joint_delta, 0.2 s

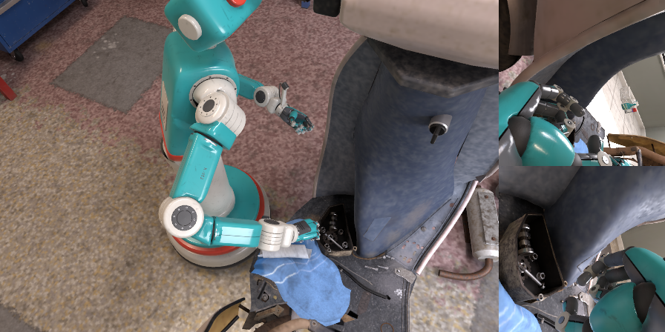R joints -47 40 34 111 98 -19 -64, 231 -338 443, 23 -8 -97, 95 25 20, 6, tips 11 19 72, 11 42 73, 4 29 49, -7 27 44, -14 26 39. L joints 26 25 -53 115 55 -16 90, 306 -95 558, -12 -96 25, -83 24 51, 12, tips 11 -16 72, 11 -46 73, 4 -29 49, -6 -26 43, -14 -26 39. Torso joints 7. Camera 71 -689 1342, 7 56 -83, 96 -28 -11

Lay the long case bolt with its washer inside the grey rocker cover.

done
